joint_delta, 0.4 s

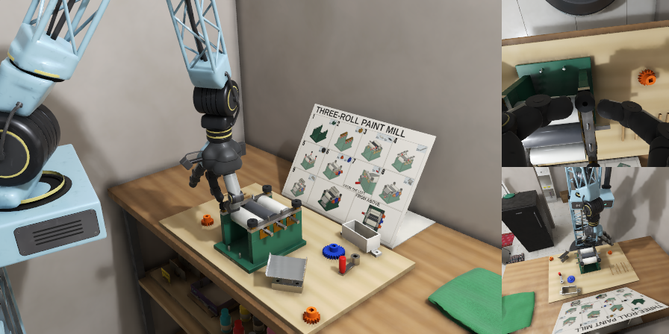R joints 21 29 30 138 -37 20 -51, 481 50 140, 0 4 -100, -4 100 4, 27, tips 0 -26 158, 30 124 157, 0 24 160, -30 125 157. Torso joints 578. Base. Camera 84 -971 720, 39 83 -41, 89 -45 -6

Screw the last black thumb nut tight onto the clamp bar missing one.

R599544623492371570131501t500500500i500500501m500501501r500500500
